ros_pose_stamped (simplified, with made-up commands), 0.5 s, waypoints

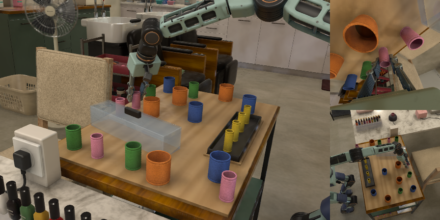R 798 -52 57, 37 -27 -89, 58 81 -1, 31. Base. Camera 231 885 443, 40 -84 -37, -90 -44 4
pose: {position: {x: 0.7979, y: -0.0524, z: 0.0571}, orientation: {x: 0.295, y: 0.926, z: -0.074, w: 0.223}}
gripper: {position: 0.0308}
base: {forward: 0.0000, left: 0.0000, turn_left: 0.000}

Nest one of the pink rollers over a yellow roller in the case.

pose: {position: {x: 0.7949, y: -0.0531, z: 0.0851}, orientation: {x: 0.295, y: 0.926, z: -0.073, w: 0.223}}
gripper: {position: 0.0000}
